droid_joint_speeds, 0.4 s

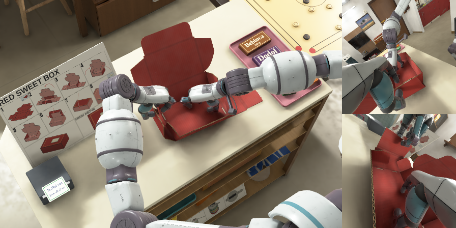R joints 85 35 -85 101 43 -50 30, 721 20 8, 10 -3 -99, 72 70 5, 34, tips 22 20 137, 23 96 141, 8 54 93. L joints 74 40 -45 83 98 -85 -67, 734 194 121, -1 -9 -100, 12 99 -9, 12, tips 24 -33 134, 27 -75 135, 9 -57 85. Torso joints 486. Base. Camera -32 662 1627, 42 -29 -86, -55 -84 1

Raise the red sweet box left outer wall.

[0.00, 0.00, 0.00, 0.00, 0.00, 0.00, 0.00, 0.68, 0.006, -0.001, 0.003, 0.002, 0.000, -0.003, 0.000, 0.000, 0.000, -0.19, 0.01, 0.31, -0.38, 0.51, -0.11, -0.47, 0.71, -0.008, 0.031, 0.028, -0.004, -0.032, 0.003, -0.002, 0.007, 0.017, 0.000, 0.000, 0.000, 0.000]
